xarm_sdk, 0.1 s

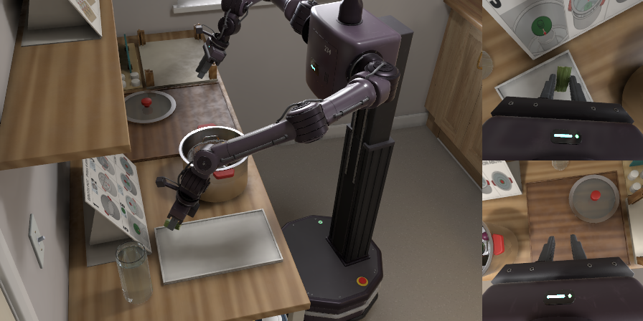R 436 -350 245, 53 -9 -84, -17 -99 0, 31. L 708 185 76, 30 -24 -92, -63 -77 0, 28. Base. Camera 944 1296 1263, -29 -71 -64, -93 37 1
right.set_servo_cartesian([435.9, -349.7, 244.8, -179.9, -32.3, -9.9])
right.set_gripper_position(237)
left.set_servo_cartesian([707.6, 185.1, 76.2, -180.0, -22.7, -39.2])
left.set_gripper_position(213)
base.move(0.0, 0.0, 0.0)

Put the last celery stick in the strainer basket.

right.set_servo_cartesian([435.7, -350.0, 244.9, -179.9, -32.4, -9.9])
left.set_servo_cartesian([703.2, 182.0, 129.9, -180.3, -19.3, -44.0])
left.set_gripper_position(1)
base.move(-0.1, -0.1, 0.0)
